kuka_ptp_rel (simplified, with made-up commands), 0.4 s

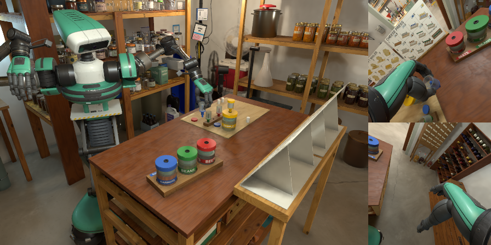R joints 99 64 -47 128 -94 109 -122, 375 -211 358, 0 0 -100, 100 0 0, 96, tips 15 -12 123, 21 106 124, 4 106 125, -13 107 122, -28 104 102. L joints 53 124 -52 119 89 -49 35, 362 534 198, -1 0 -100, -90 -44 0, 26, tips 14 -26 124, 23 -67 125, 5 -66 125, -10 -43 56, -22 -42 51. Torso joints 285. Base. Camera 1440 76 686, -85 28 -45, 31 95 0

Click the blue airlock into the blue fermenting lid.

L: PTP_REL {A1 -9.89, A2 -17.75, A3 18.76, A4 -2.13, A5 -11.99, A6 -14.90, A7 13.14}
L: GRIP(10.8)
